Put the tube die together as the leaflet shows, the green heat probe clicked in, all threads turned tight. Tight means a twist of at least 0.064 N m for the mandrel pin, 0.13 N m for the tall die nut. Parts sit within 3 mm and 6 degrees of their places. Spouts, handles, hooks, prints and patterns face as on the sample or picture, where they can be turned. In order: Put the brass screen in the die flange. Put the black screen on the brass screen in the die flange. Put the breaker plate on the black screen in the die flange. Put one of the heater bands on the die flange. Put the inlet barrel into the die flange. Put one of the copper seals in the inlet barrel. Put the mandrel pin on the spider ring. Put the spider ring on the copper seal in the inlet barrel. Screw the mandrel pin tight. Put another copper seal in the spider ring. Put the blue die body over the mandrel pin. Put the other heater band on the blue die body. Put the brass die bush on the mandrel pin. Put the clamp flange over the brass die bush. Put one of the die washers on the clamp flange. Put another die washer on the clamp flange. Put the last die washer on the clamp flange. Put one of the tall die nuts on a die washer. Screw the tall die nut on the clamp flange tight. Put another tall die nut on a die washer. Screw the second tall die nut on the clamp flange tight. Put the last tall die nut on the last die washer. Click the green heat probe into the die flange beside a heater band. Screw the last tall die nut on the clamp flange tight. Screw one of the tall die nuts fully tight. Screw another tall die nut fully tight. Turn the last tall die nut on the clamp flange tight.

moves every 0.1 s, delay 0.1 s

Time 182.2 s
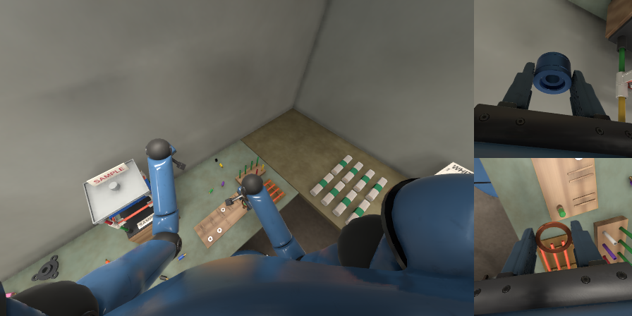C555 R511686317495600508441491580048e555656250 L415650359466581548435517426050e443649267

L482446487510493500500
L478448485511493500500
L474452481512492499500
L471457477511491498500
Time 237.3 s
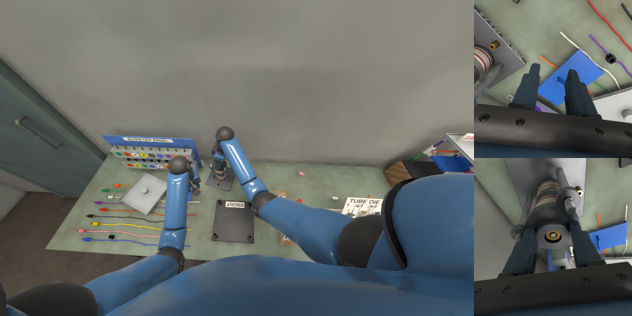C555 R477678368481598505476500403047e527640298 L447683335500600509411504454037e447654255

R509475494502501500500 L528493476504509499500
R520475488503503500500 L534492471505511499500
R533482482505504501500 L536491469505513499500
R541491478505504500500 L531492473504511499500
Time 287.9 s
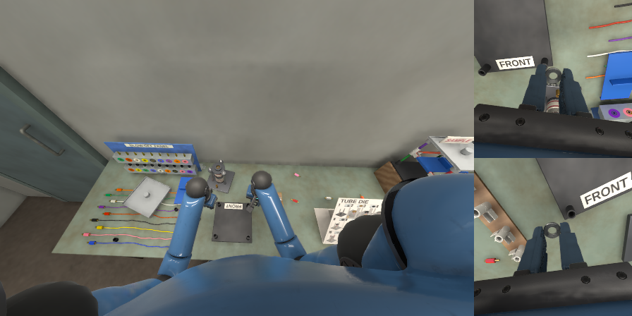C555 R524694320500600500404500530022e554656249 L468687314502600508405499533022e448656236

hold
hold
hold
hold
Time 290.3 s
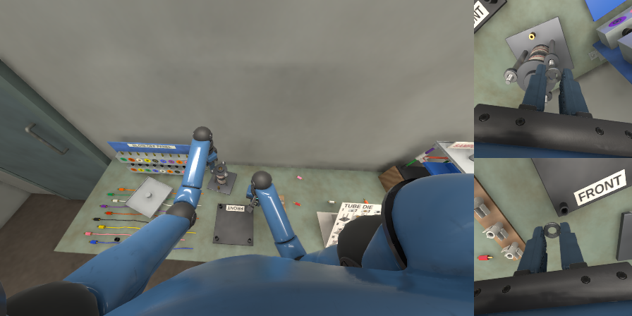C555 R524694321500600500404500530022e554656250 L465679365500600501433500574022e454638287

L501500500
hold
hold
hold
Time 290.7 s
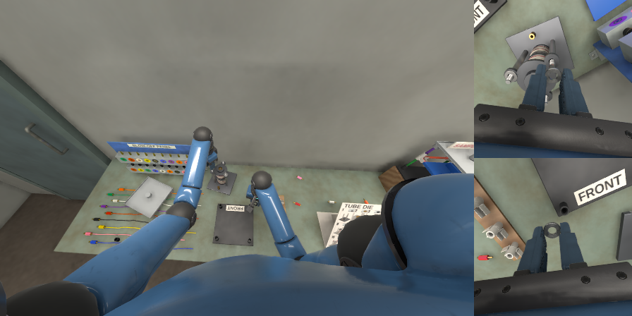C555 R524694321500600500404500530022e554656250 L466679364500600500433500574022e454638287

L502505500
L503510500
L502514500
L500516500
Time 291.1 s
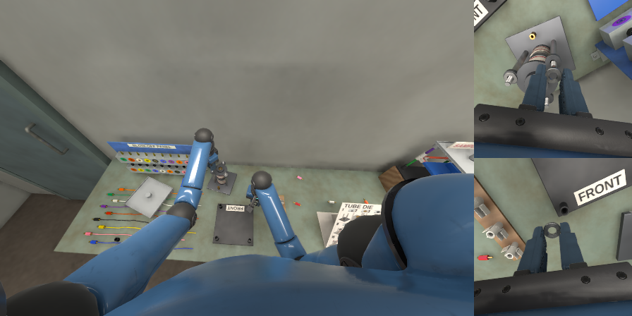C555 R524694321500600500404500530022e554656250 L466682365500600500433500574022e454638287

L500514500
L500510500
hold
hold
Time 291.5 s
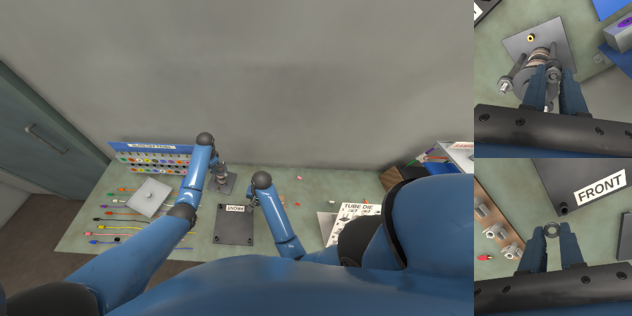C555 R524694321500600500404500530022e554656250 L466687365500600500433500574022e454639286

hold
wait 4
L500503499
L500507499
L500509499
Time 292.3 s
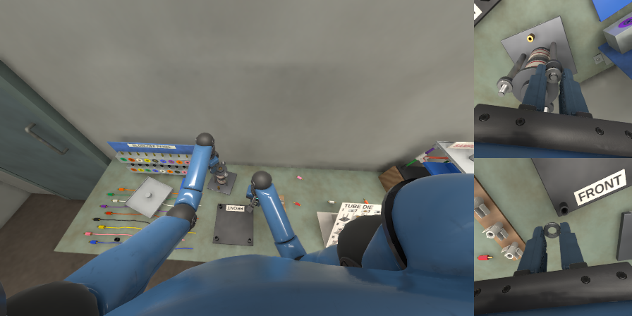C555 R524694321500600500404500530022e554656250 L466688365500600501433500574022e454639286

L500508499500500500510
L500505499500500500506
hold
hold
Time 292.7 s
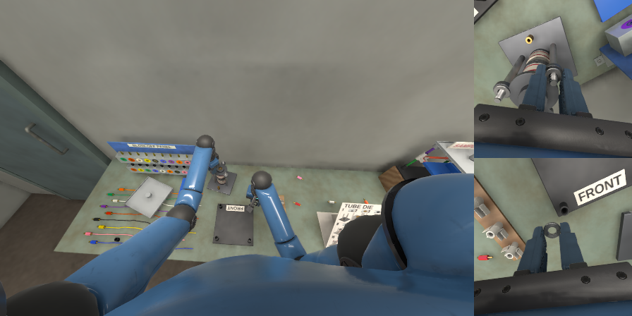C555 R524694321500600500404500530022e554656250 L466691365500600501433499574024e454639285

R499499501 L500500500
R496497506501498500500 L500495500
R492495513502496501500 L499487499500500500503
R485491524503494501500 L495476496
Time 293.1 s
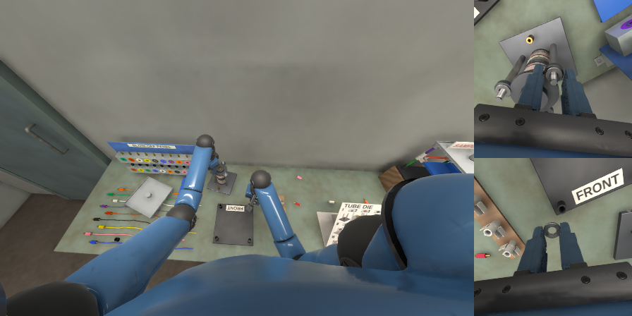C555 R523693323500600501404500527022e553656251 L466689364500600501433500574028e454639285

R478486534504491501500 L489472492499498500500
R473483540504489501500 L477481485499493500500
R471482543504489501500 L468495479499489500500
R470482543503488500500 L470509480499485500500
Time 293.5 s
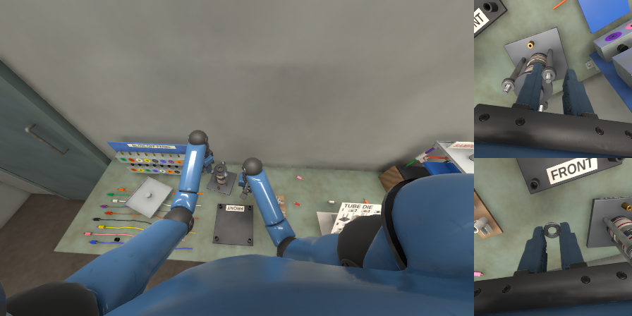C555 R513687338498600506401497514022e547656264 L459680359500600500428500569031e452641283

R470482542502488499500 L478518485499483500500
R471482542500488499500 L484522489500482500500
R471483542499488499500 L487522491500483501500
R469487541498488499500 L489518493500486501500
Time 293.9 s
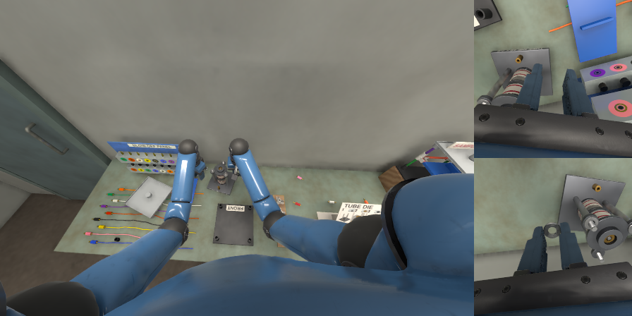C555 R499680357498600507400498495022e537650284 L450688353501600500413501548031e448645276

R468491541498489499500 L492513495500489500500
R469496539497492499500 L496507497501494500500
R472501534497495499500
R479503524498497499500
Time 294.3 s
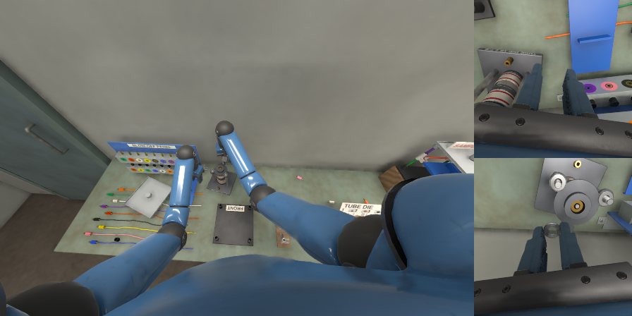C555 R486677374500600501402500481022e525637303 L447693351500600500407500536031e447647272

R487503515
R495502507
R500501501
hold
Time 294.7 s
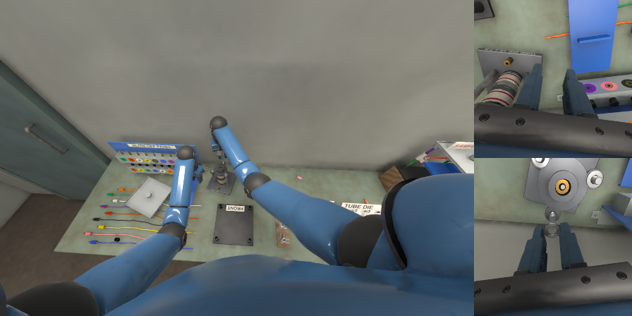C555 R480678380500600500402500479022e520628311 L447693351500600500407500537031e447647272

hold
hold
hold
R499503499496500499500
R499507498493500499500
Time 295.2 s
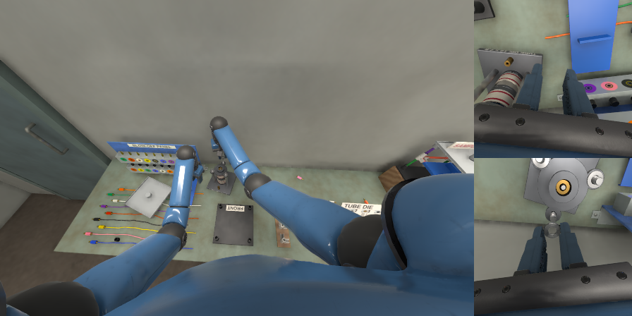C555 R481678380500600500402500479022e520629311 L447693351500600500407500537031e447647272

R500513499
R501518500499500500500
R501516499
R500510499
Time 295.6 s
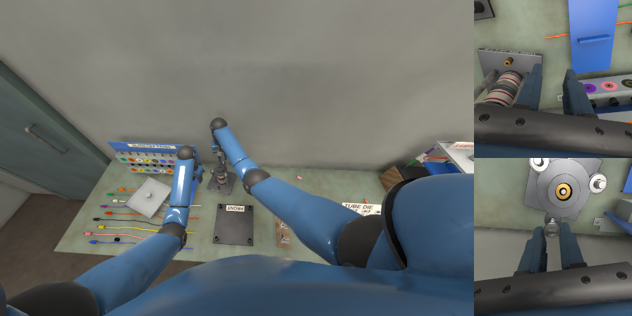C555 R480684379501600494402500479022e519625313 L447693351500600500407500537031e447647272

R500505499
hold
hold
hold
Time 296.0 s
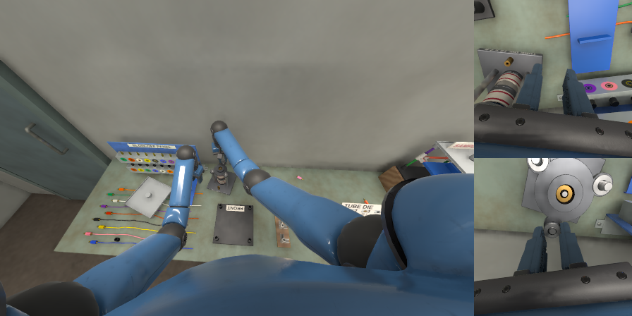C555 R480687379501600494402500479022e519626313 L447693351500600500407500537031e447647272

hold
hold
R500499499
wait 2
R500503499
R500507499
R501509499
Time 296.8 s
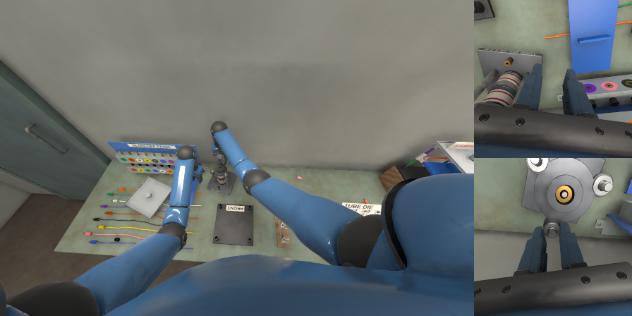C555 R480688379501600494402500479022e519626313 L447693351500600500407500537031e447647272

R501508499499500500510
R501505499499500500506
hold
hold
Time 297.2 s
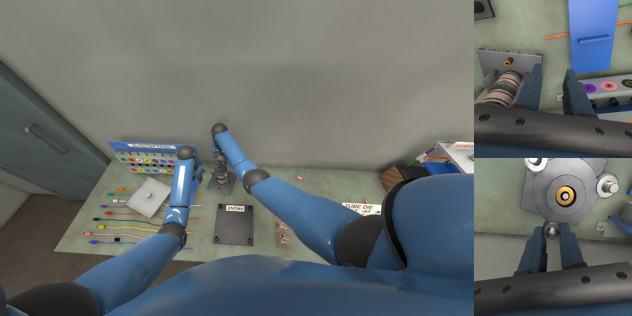C555 R481691379501600493402500479027e519625313 L447693351500600500407500537031e447647272

R500498500 L500500499
R500493500 L496502496500499500500
R500487500 L490506491500497500500
R503479496501498500500 L482512483500495500500
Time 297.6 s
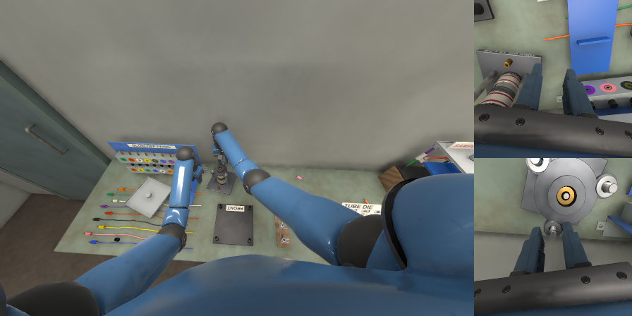C555 R480689379501600493402500479028e519625313 L446694350500600500407500536031e446648271

R508472492502496500500 L475516475500493500500
R518476483504493501500 L471519470500492500500
R527483474506489502500 L470520469500491500500
R532492469506486502500 L470521469500490500500
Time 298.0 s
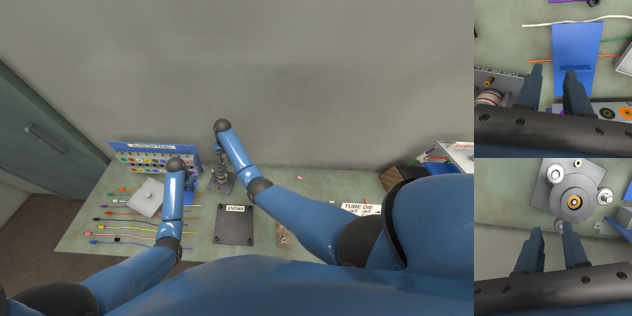C555 R486679374500600498404499471028e523632308 L435701339500600500403500525031e444652261

R534498468505484501500 L469522468500490501500
R534505467505483500500 L470524470500491501500
R533510467504483500500 L473524474500491500500
R531512469502485499500 L480520481500493500500
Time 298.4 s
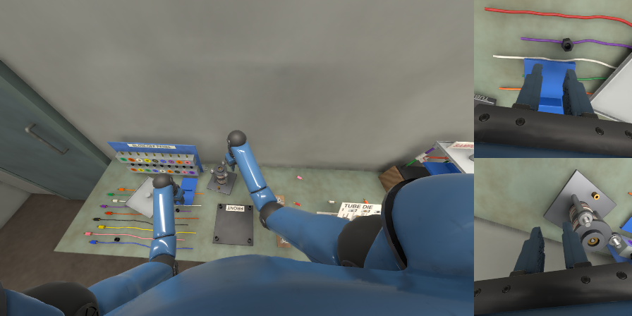C555 R500679360497600507414501449028e533646291 L421712325500600501401500511031e442655249

R528512472501486499500 L488514488500496501500
R521509478501490499500 L495507495499498501500
R514506486500494500500 L499502499
R507503494500497500500 L500500500500500500500
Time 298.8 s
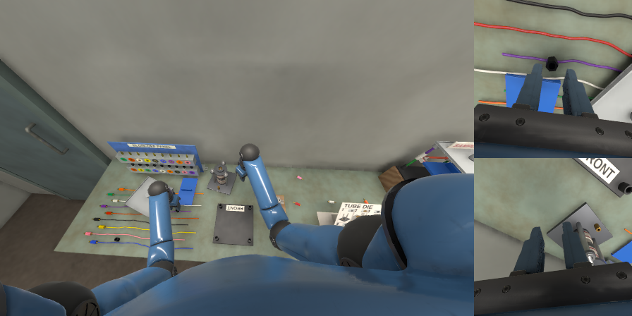C555 R511683349497600509424503435028e542653277 L417717321500600500400500505031e442655245

R502501498
hold
hold
L500501500500503500500
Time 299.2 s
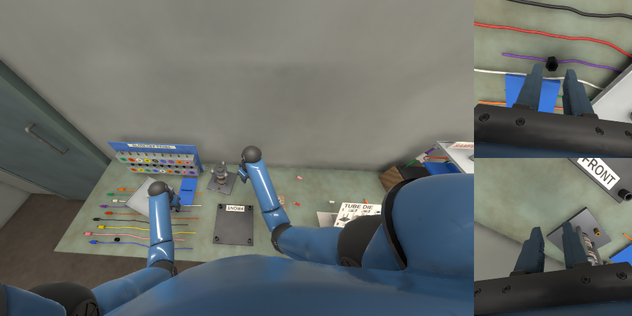C555 R513683348496600509426503433028e544654274 L417717321500600500400500505031e442655245

L501503500500507500500
L501506500500510500500
L501509500500512500500
L501512499500511500500
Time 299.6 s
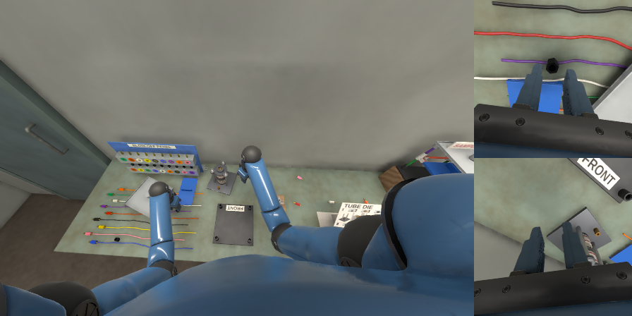C555 R512683348496600509426503433028e543654274 L417719321500600500401500516031e442655245

L501513499500508500500
L501512500500504500500
R500500500 L500509500
L500505500
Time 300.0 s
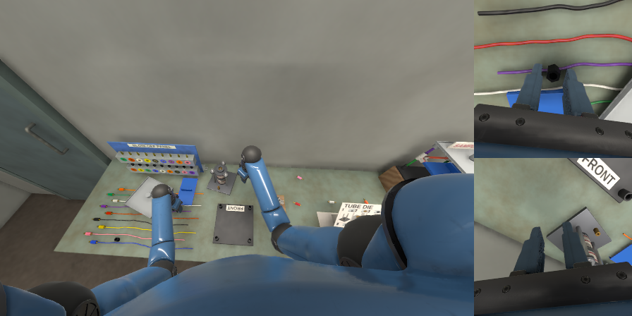C555 R513683348496600509426503433028e544654274 L418724321500600500404500526031e442655245

hold
hold
L500499500500500500476
hold
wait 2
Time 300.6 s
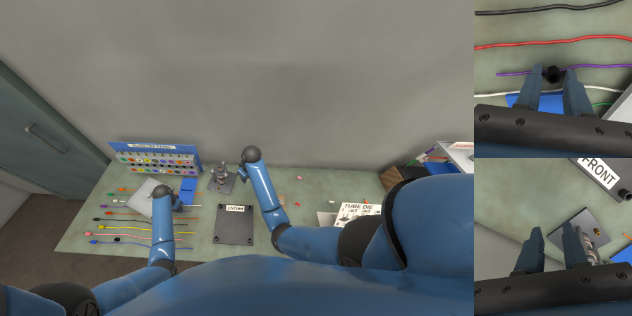C555 R512683348496600509426503433028e543654274 L417725321500600500403500526026e442655246

hold
hold
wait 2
L500494500
L501486500500499500500
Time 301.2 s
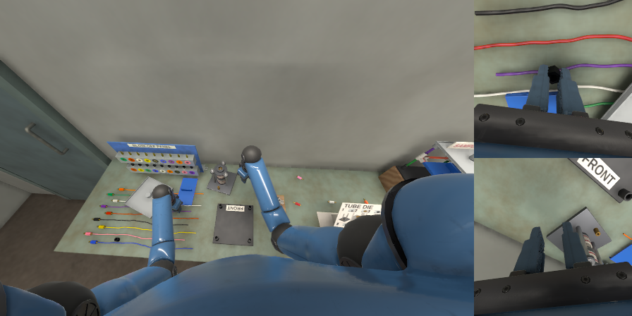C555 R512683348496600509426503433028e543654274 L417725321500600500403500526016e442655246

L505475503500491500500
L510468508500481500500
L517466515500469500500
L523466521500458500500
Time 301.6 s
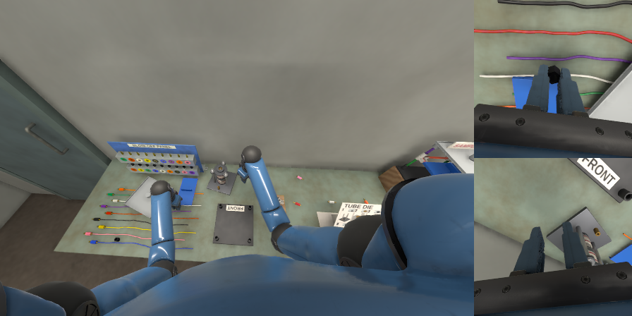C555 R513683348496600509426503433028e544654274 L420715323500600500401500512016e443655246

L526469524500453499500
L526471526500453499500
L526472526500453499500
L526473526501452499500
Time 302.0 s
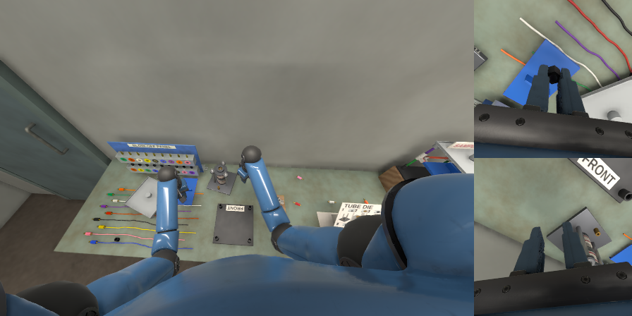C555 R512683348496600509426503433028e543654274 L430701333500600500415500448016e443654254

L526474526501452499500
L526475525501453499500
L526475525501453499500
L526476524500452499500
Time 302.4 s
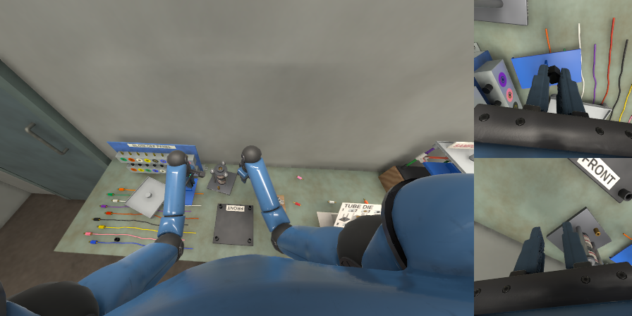C555 R512683348496600509426503433028e544654274 L442690344500600501471501404016e445650266

L526477524500452499500
L526479523501453499500
L526482521501453499500
L527485520500453499500
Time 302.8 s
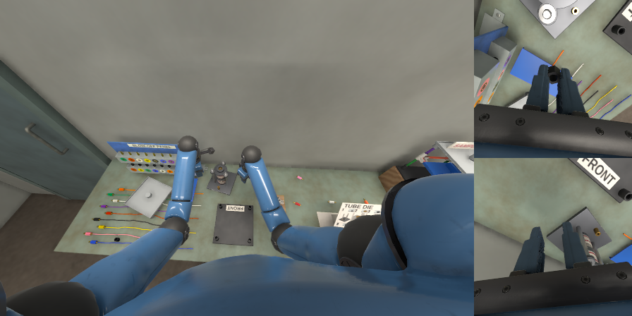C555 R512683348496600509426503433028e543654274 L453680355500600502541502409016e449644278

L524490517499457499500
L521496513499463500500
L515500509499474500500
L508501505499484500500
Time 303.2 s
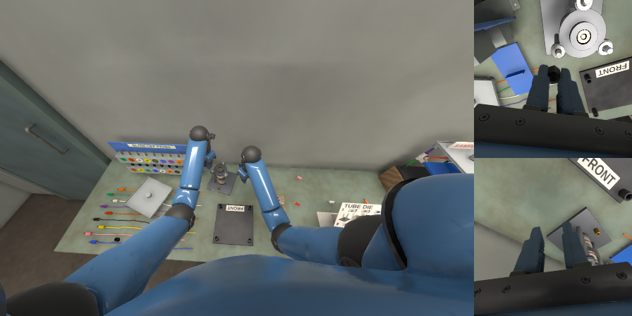C555 R512683348496600509426503433028e543654274 L464676363500600501588501452016e454638286

L504500502500493499500
hold
L499500499500500500500
hold
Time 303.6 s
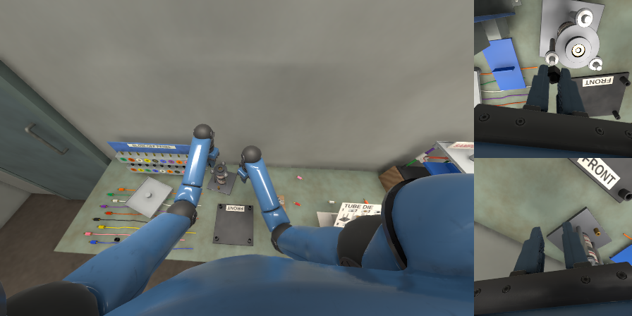C555 R512683348496600509426503433028e544654274 L466676364500600500594500465016e455637288

L500501500
L500505500500498500500
L500510500500497500500
L499515500500498500500
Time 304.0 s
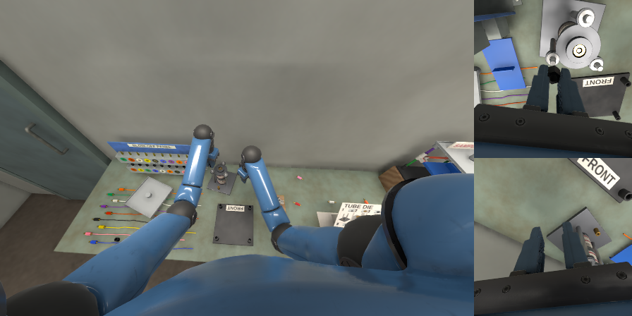C555 R512683348496600509426503433028e543654274 L466677364500600500594500467016e455637288

L500516500
L500514499
L500509500
L500505500
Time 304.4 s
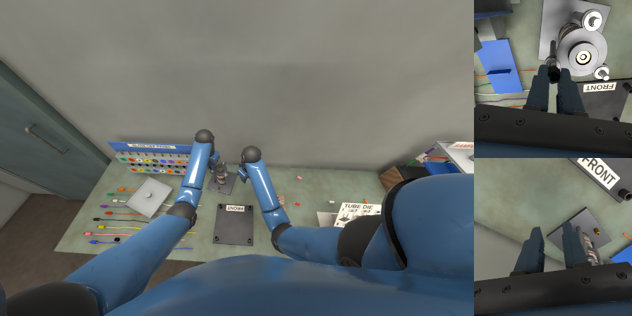C555 R513683348496600509426503433028e544654274 L466683364500600500595500468016e454638287

hold
hold
hold
L500503500
L500506500500503500500
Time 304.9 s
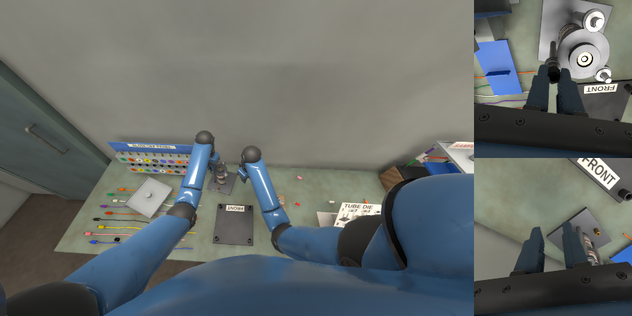C555 R512683348496600509426503433028e543654274 L466685364500600500595500468016e454638286

L500505500500523500500
L500502500501545500500
L500501500500554500500
L500501500500555500500
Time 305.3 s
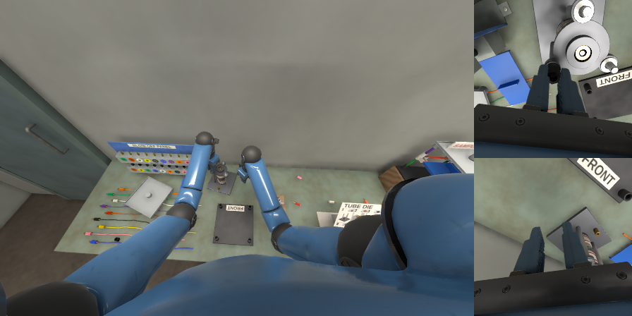C555 R512683348496600509426503433028e543654275 L466686365500600500578500438016e454639286

L501501500500556500500
L501501500500556500500
L501501499500556500500
L501501499500556500500
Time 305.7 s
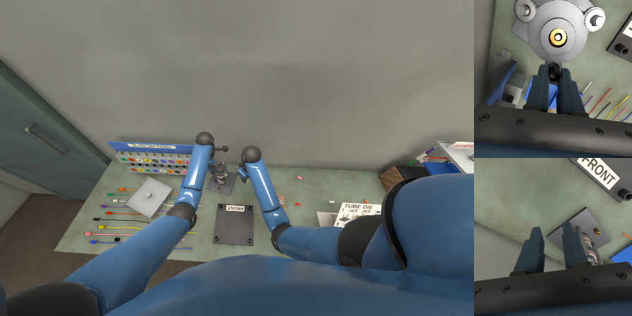C555 R513683348496600509426503433028e544654274 L466686365500600500506500400016e454639286

L501501499500556500500
L501501499500556500500
L501501498500556500500
L501501498500556500500
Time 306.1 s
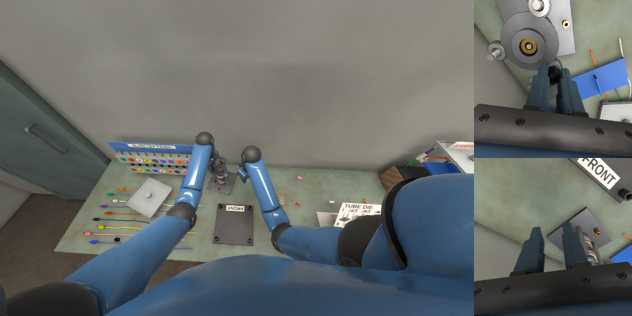C555 R513684348496600509426503433028e544654274 L466686365500600500429500430016e454639286

L500501498500556500500
L500501498500556500500
L500501498500556500500
L500501498500556501500
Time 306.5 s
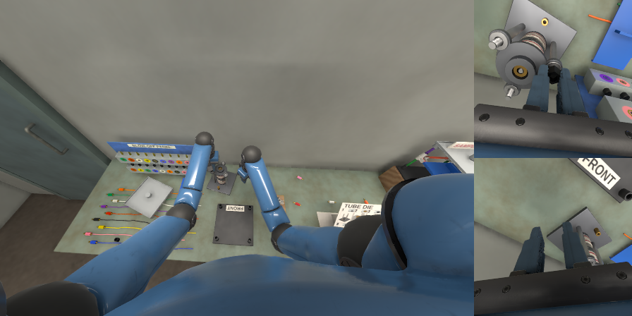C555 R512684348496600509426503433028e543653274 L466686365500600501400500507016e454639286

L499501498500556501500
L499501498500556500500
L499501498500556501500
L499501498500555501500
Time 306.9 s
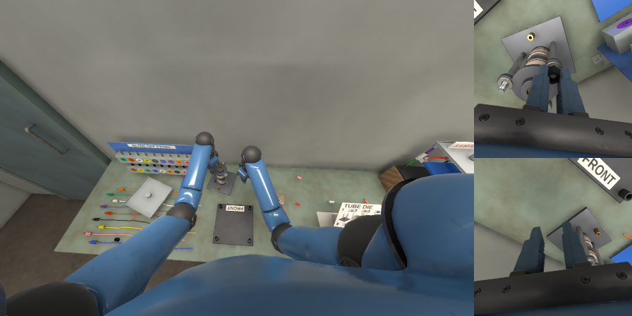C555 R512684348496600509426503433028e543654274 L466686365501600501439500580016e454639286

L498501498500556500500
L498501499500556501500
L498501499500556501500
L498501499500555501500
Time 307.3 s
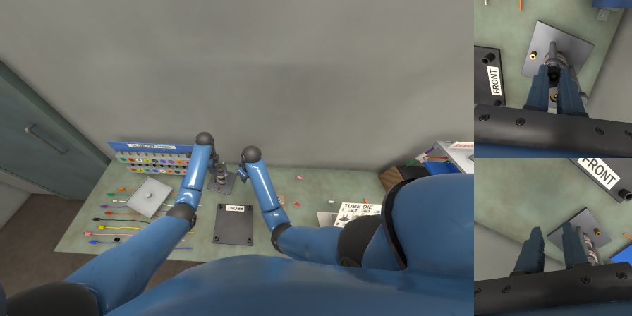C555 R512683348496600509426503433028e543654274 L466687364501600500519500598016e454639286

L498501499500555501500
L498501500500556501500
L499501500500556500500
L499501500500552500500
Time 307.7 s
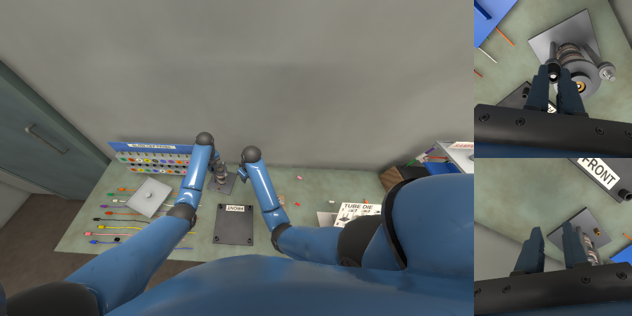C555 R512683348496600509426503433028e543654274 L466687364500600500586500550016e454639286

L499501500500532501500
L499501500500511500500
hold
hold
